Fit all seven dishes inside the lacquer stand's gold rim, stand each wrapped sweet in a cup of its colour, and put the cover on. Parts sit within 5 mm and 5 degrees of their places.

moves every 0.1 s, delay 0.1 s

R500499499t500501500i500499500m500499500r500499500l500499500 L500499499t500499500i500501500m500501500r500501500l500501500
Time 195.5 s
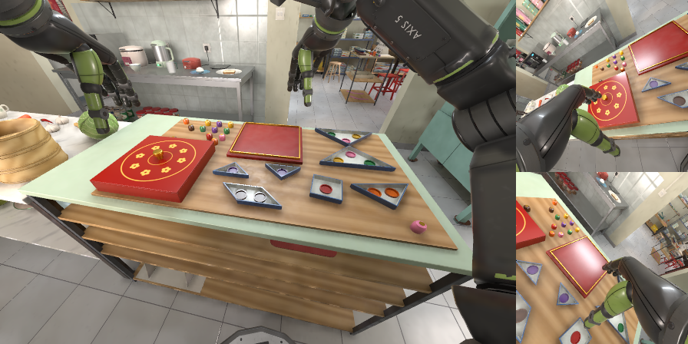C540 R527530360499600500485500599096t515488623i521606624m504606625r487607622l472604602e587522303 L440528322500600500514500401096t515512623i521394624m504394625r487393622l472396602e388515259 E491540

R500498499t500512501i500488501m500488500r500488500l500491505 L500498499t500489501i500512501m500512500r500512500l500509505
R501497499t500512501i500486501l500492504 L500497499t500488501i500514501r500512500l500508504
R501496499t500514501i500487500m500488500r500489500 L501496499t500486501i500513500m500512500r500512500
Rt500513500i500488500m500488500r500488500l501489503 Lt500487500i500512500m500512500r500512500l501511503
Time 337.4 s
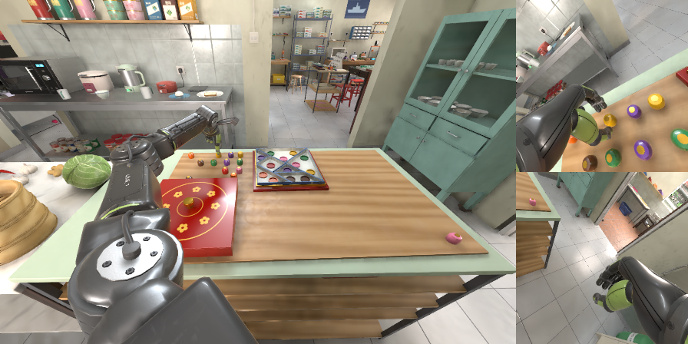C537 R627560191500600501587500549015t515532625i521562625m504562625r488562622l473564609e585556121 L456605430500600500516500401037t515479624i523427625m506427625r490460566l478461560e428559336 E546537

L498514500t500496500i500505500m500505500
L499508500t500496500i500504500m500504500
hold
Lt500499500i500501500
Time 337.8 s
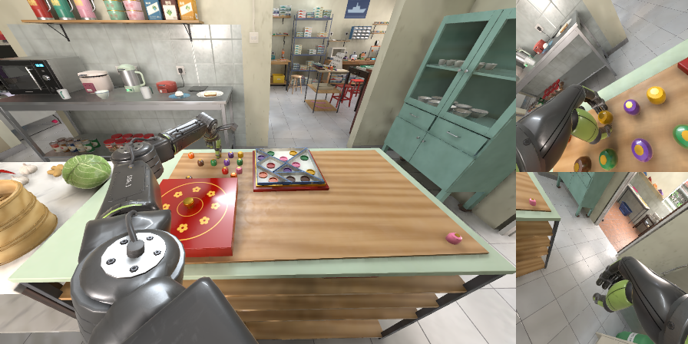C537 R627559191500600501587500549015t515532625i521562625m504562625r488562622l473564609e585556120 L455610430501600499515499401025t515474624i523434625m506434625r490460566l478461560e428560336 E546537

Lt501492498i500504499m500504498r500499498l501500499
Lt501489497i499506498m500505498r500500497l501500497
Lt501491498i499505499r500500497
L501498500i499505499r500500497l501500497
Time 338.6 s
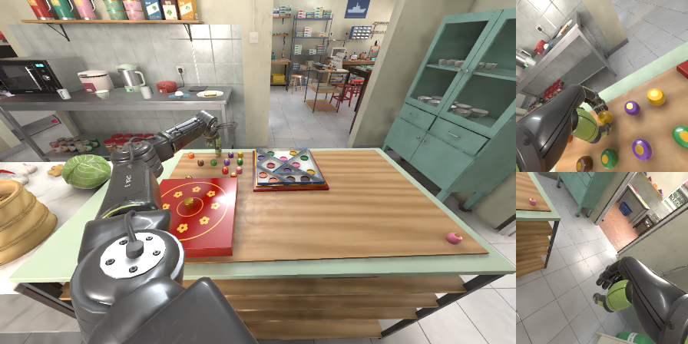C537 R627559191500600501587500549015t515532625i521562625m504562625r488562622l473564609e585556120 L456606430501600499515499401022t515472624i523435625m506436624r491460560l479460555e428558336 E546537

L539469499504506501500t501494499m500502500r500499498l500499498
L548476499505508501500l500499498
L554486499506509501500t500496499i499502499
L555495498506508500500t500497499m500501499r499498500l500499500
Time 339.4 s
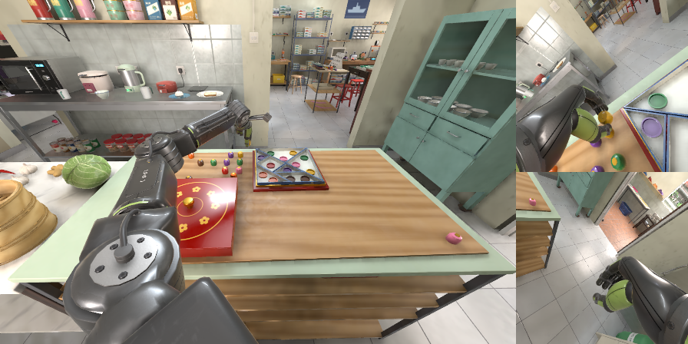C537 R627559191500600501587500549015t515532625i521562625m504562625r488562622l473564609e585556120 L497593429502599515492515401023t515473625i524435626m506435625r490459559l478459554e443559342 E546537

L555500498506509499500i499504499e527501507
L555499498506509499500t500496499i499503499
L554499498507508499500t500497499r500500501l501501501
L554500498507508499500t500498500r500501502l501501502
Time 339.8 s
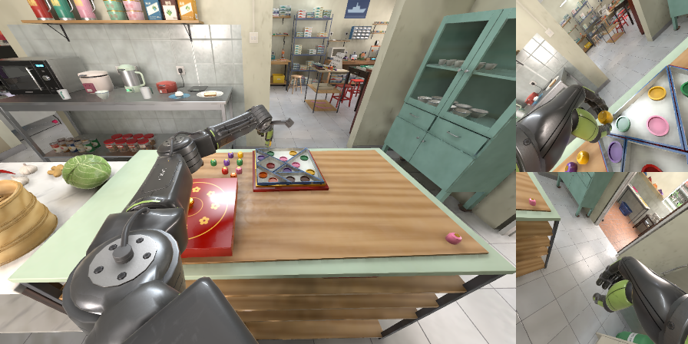C537 R627560191500600501587500549015t515532625i521562625m504562625r488562622l473564609e585556120 L521594429505597523479524405023t515473624i524435625m506436625r490458559l478459554e456561345 E546537

L551500498506508498500i500502500m500501500r500501503
L547499498505508498500l500500502
L535498499504506499500r500500502
L523498499503504499500t501498500
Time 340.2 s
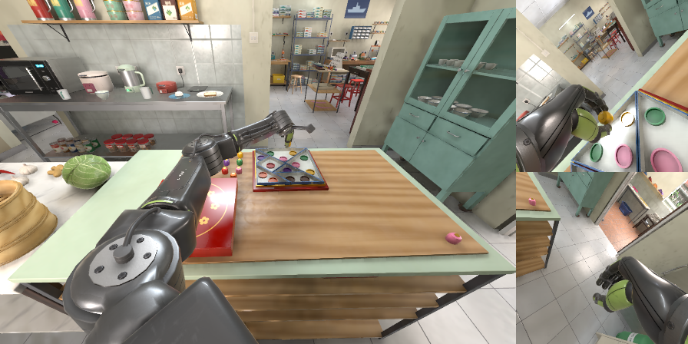C537 R627560191500600501587500549015t515532625i521562625m504562625r488562622l473564609e584556120 L542594428510595530469532410023t515474625i524435626m506436626r490459562l479460556e469562345 E546537

L510498500r500500501l500501501
L502499500r500500501
hold
Lt500498499r500500501l501500501
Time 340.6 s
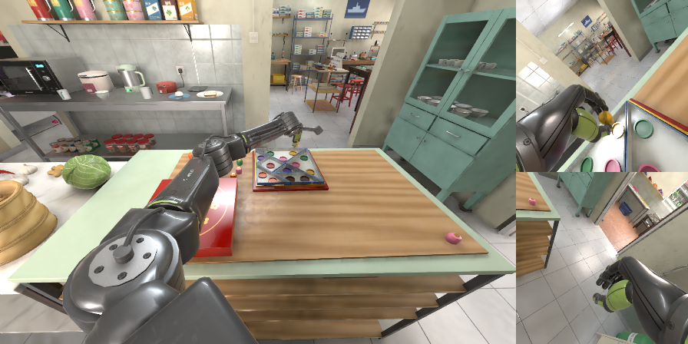C537 R627560191500600501587500549015t515532625i521562625m504562625r488562622l473564609e585556120 L547594428512594532468534412023t515474625i524435626m506436626r490459564l478461558e471563345 E546537

hold
hold
hold
hold
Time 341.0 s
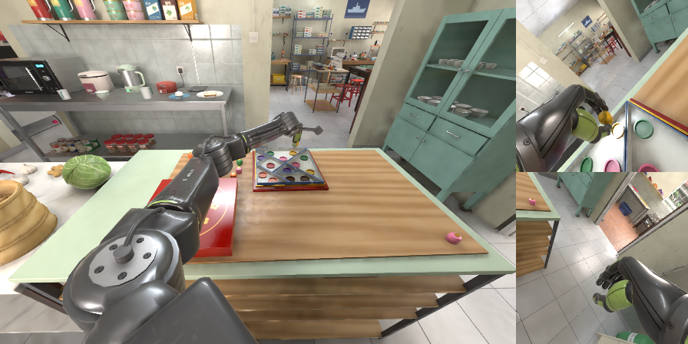C537 R627560191500600501587500549015t515532625i521562625m504562625r488562622l473564609e584556120 L546594428512594532468534412024t515474624i524435626m506436625r490459564l479461558e471563345 E546537

hold
L498499500
Lr500500501
hold
L499499499
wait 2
L499502500
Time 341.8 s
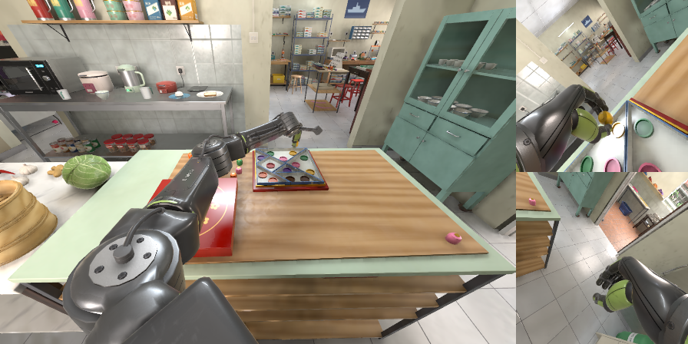C537 R627560191500600501587500549015t515532625i521562625m504562625r488562622l473564609e584556120 L546594428512594532468534412024t515474624i524435626m506436625r490459565l479461558e471563345 E546537

L498506500
L498511499
L498514499501500500500
L498516499e496504499
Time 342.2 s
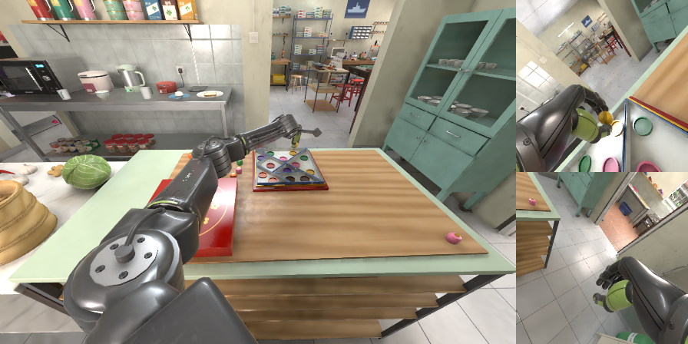C537 R627560191500600501587500549015t515532625i521562625m504562625r488562622l473564609e584556120 L546597428512594532468534412024t515474624i524435626m506436625r490459565l479461558e470565345 E546537

L498515500
L498512500
L499509499t500498500i500501500
L499504500t500499500i500501500
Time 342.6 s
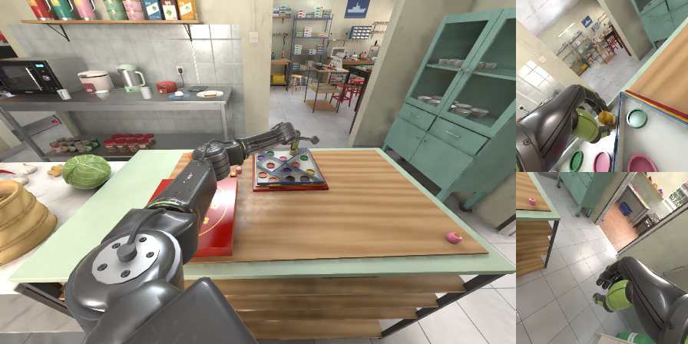C537 R627560191500600501587500549015t515532625i521562625m504562625r488562622l473564609e585556120 L545604428512594532468534412024t515474624i524435626m506436625r490459565l479461558e470566345 E546537

L500500501t500501500i500499500m500499500
Lt500503500i500497500m500496500
L499499501t500505500i500495500m500495500
Lt500504500
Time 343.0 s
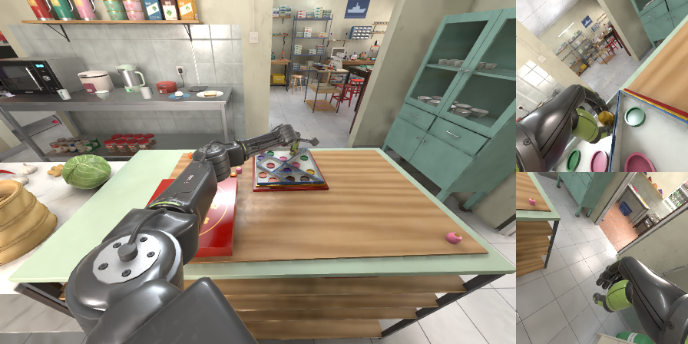C537 R627560191500600501587500549015t515532625i521562625m504562625r488562622l473564609e585556121 L545604428512594532468534412028t515476625i524433626m506433625r490459565l479461558e470566345 E546537

hold
L499498500t500505500i500495500m500495500
L497492500t500505500l500500501
L493486500499500500500
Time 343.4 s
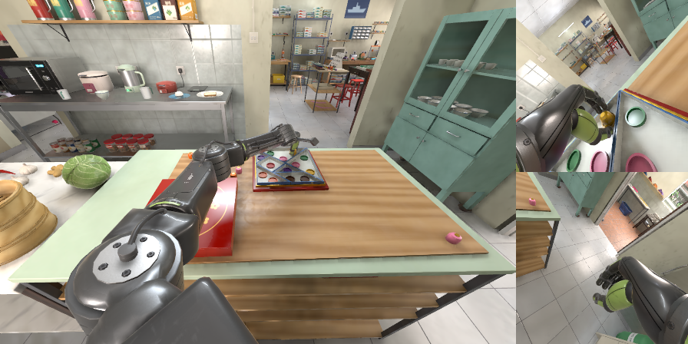C537 R627560191500600501587500549015t515532625i521562625m504562625r488562622l473564609e585556120 L545604428512594532468534412037t515481624i524428626m506428626r490459565l479461559e470566345 E546537

L482482500498498501500t500499500
L469482499496496501500t500497500i500500499
L457488500495495501500r500501501
L449495500494494502500
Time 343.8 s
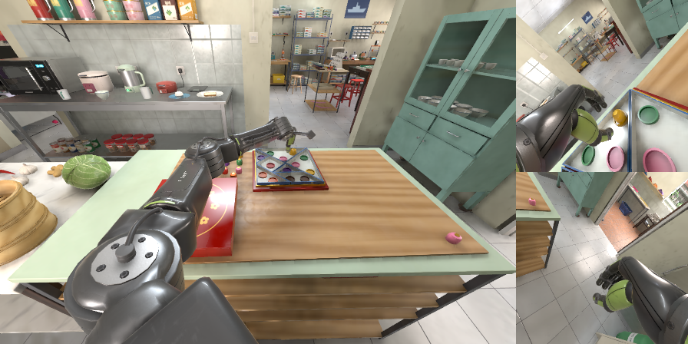C537 R627560191500600501587500549015t515532625i521562625m504562625r488562622l473564609e584556120 L535597428509595529471531409039t515481624i524426625m507426626r490459565l479461559e461563345 E546537

L446499500493493502500
L446499500492493501500
L446499501492493501500
L446499501493493502500e472492493
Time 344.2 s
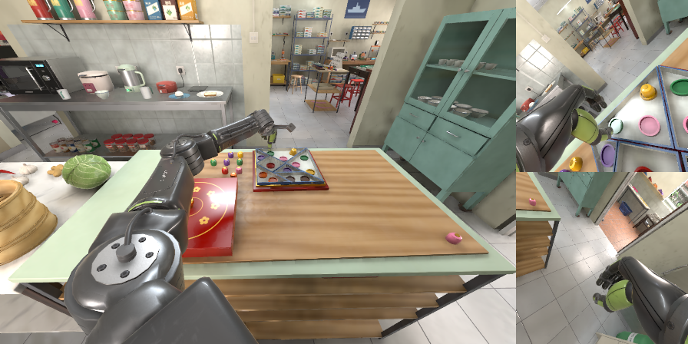C537 R627560191500600501587500549015t515532625i521562625m504562625r488562622l473564609e585556120 L513597428505598520480520404038t515480624i524426625m507426626r490460566l479461559e447561343 E546537

L446499500493493502500
L446499500493493501500
L446499500493493501500
L447500500493493501500
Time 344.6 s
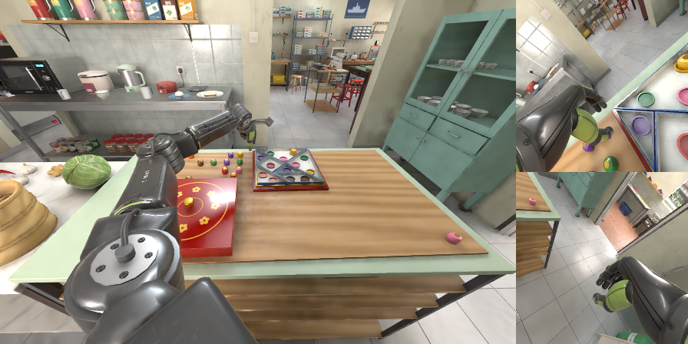C537 R627560191500600501587500549015t515532625i521562625m504562625r488562622l473564609e585556120 L489597428501600510489510401038t515480624i524426625m507426626r490460566l479461559e436559340 E546537

L453505500493494500500
L462510500495495500500
L477513501497497500500
L489514501
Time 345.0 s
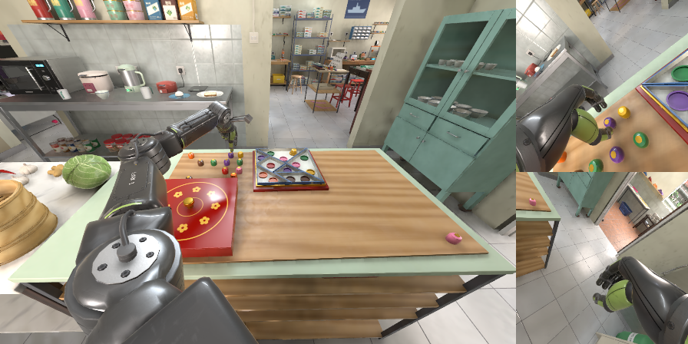C537 R627560191500600501587500549015t515532625i521562625m504562625r488562622l473564609e585556120 L471600428501600501497501400038t515480624i524426625m506426626r490460566l479461559e431558337 E546537

L497509500
hold
hold
hold
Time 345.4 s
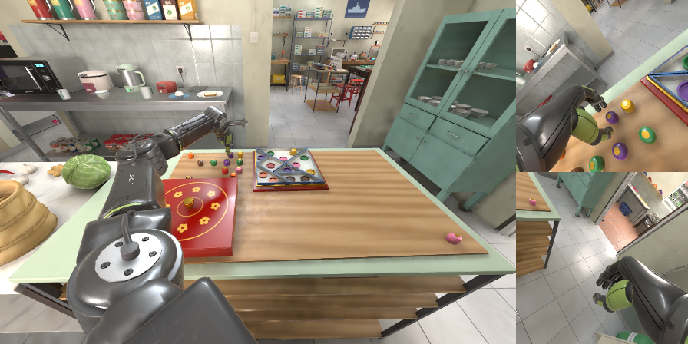C537 R627560191500600501587500549015t515532625i521562625m504562625r488562622l473564609e585556120 L469603429501600501498501400038t515480624i524426625m506426626r490460566l479461559e430559337 E546537

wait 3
L502499500
hold
hold
L501499499
hold
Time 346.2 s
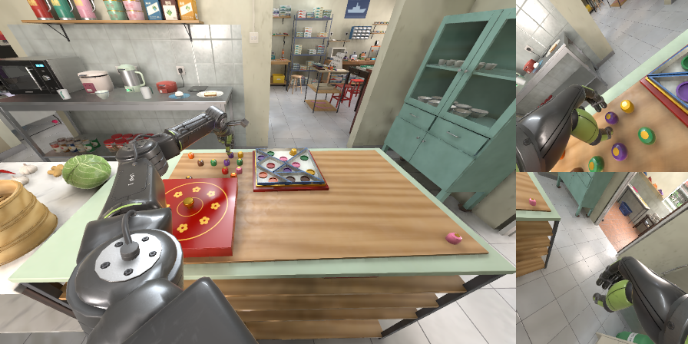C537 R627560191500600501587500549015t515532625i521562625m504562625r488562622l473564609e585556120 L469603429501600501498501400038t515480624i524426625m506426626r490460566l479461559e431559337 E546537

L501500500
L501506502
L502512503499500500500t500495500i500504500m500506500
L502515502
